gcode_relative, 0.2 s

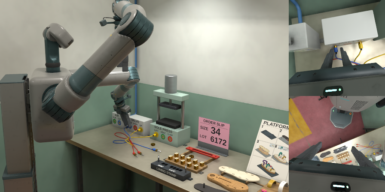R 358 -55 602, 0 0 -100, 0 100 0, 128. L 535 715 64, 32 20 -93, 52 -85 -1, 29. Base. Camera 82 -1548 832, 24 94 -23, 97 -25 0

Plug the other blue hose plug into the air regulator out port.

T1 G91 G1 X-0.2 Y-0.5 Z0.1
T2 G91 G1 X2.0 Y-29.0 Z16.1 A0.0 B0.0 C-7.4 S29.3
